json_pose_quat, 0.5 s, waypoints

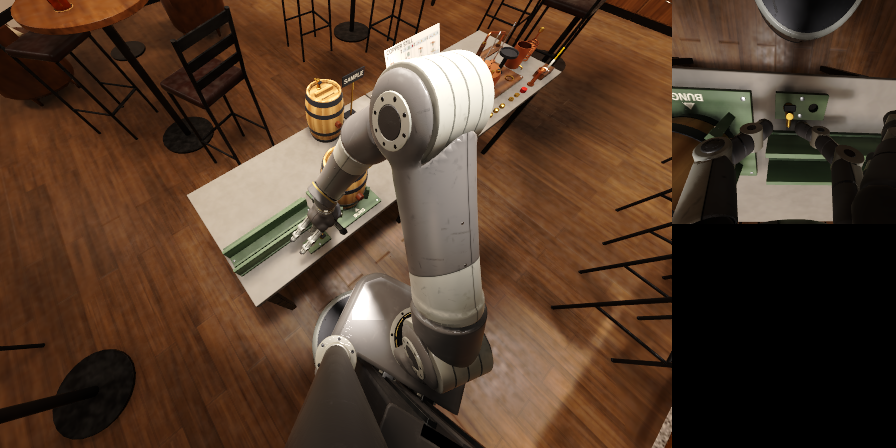R 287 393 114, 0 8 -100, -92 39 3, 29, tips 0 -27 176, 30 125 157, 0 25 178, -30 125 157. Base. Camera -7 186 917, 37 20 -91, 47 -88 0
{"arm": {"position": [0.287, 0.393, 0.114], "rotation": [0.023, -0.553, 0.832, 0.031], "gripper": 0.029, "thumb": [0.000, -0.027, 0.176], "index": [0.030, 0.125, 0.157], "middle": [0.000, 0.025, 0.178], "ring": [-0.030, 0.125, 0.157]}, "base": [0.000, 0.000, 0.000]}

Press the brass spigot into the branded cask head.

{"arm": {"position": [0.278, 0.409, 0.105], "rotation": [0.000, -0.550, 0.835, 0.002], "gripper": 0.030, "thumb": [0.000, -0.028, 0.176], "index": [0.030, 0.124, 0.157], "middle": [0.000, 0.026, 0.178]}}
